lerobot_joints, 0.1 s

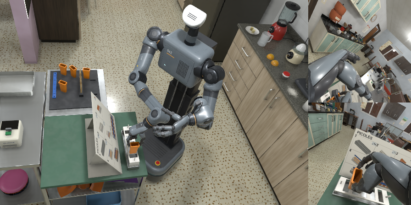R joints 51 -4 -57 74 0 -102 114, 585 126 1075, 19 17 -97, 71 -70 1, 31, tips 16 12 124, 26 75 125, 6 45 64, -13 42 57. L joints 15 20 18 135 54 -76 81, 556 218 1363, 34 -93 -16, -92 -36 14, 96, tips 17 13 122, 29 -106 123, 6 -107 125, -18 -107 121. Torso joints 823. Base. Camera 1258 572 2351, -58 -33 -75, -65 74 17
{"right_j1.pos": 50.5, "right_j2.pos": -4.4, "right_j3.pos": -57.1, "right_j4.pos": 73.5, "right_j5.pos": 0.2, "right_j6.pos": -102.1, "right_j7.pos": 113.9, "right_grip.pos": 32, "right_thumb_x.pos": 16.5, "right_thumb_y.pos": 12.5, "right_thumb_z.pos": 123.7, "right_index_x.pos": 26.1, "right_index_y.pos": 75.0, "right_index_z.pos": 125.2, "right_middle_x.pos": 5.6, "right_middle_y.pos": 44.7, "right_middle_z.pos": 63.7, "right_ring_x.pos": -13.5, "right_ring_y.pos": 42.1, "right_ring_z.pos": 57.0, "left_j1.pos": 15.1, "left_j2.pos": 19.7, "left_j3.pos": 17.7, "left_j4.pos": 135.2, "left_j5.pos": 53.7, "left_j6.pos": -76.2, "left_j7.pos": 80.5, "left_grip.pos": 100, "left_thumb_x.pos": 16.8, "left_thumb_y.pos": 12.6, "left_thumb_z.pos": 122.0, "left_index_x.pos": 29.1, "left_index_y.pos": -106.0, "left_index_z.pos": 123.5, "left_middle_x.pos": 5.6, "left_middle_y.pos": -106.9, "left_middle_z.pos": 124.6, "left_ring_x.pos": -18.0, "left_ring_y.pos": -107.0, "left_ring_z.pos": 121.0, "t1.pos": 822.9, "forward.pos": 0.0, "left.pos": 0.0, "turn_left.pos": 0.0}

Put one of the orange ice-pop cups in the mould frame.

{"right_j1.pos": 53.0, "right_j2.pos": -3.9, "right_j3.pos": -60.2, "right_j4.pos": 70.9, "right_j5.pos": 4.6, "right_j6.pos": -99.1, "right_j7.pos": 117.4, "right_grip.pos": 17, "right_thumb_x.pos": 18.6, "right_thumb_y.pos": 25.6, "right_thumb_z.pos": 122.7, "right_index_x.pos": 25.1, "right_index_y.pos": 62.5, "right_index_z.pos": 123.1, "right_middle_x.pos": 5.6, "right_middle_y.pos": 44.7, "right_middle_z.pos": 63.6, "right_ring_x.pos": -13.2, "right_ring_y.pos": 41.3, "right_ring_z.pos": 57.5, "left_j1.pos": 15.2, "left_j2.pos": 19.7, "left_j3.pos": 17.7, "left_j4.pos": 135.3, "left_j5.pos": 53.7, "left_j6.pos": -76.3, "left_j7.pos": 80.6, "left_grip.pos": 100, "left_thumb_x.pos": 16.8, "left_thumb_y.pos": 12.6, "left_thumb_z.pos": 122.0, "left_index_x.pos": 29.1, "left_index_y.pos": -105.9, "left_index_z.pos": 123.5, "left_middle_x.pos": 5.6, "left_middle_y.pos": -106.9, "left_middle_z.pos": 124.6, "left_ring_x.pos": -18.0, "left_ring_y.pos": -107.0, "left_ring_z.pos": 121.0, "t1.pos": 822.7, "forward.pos": 0.2, "left.pos": 0.0, "turn_left.pos": 0.0}
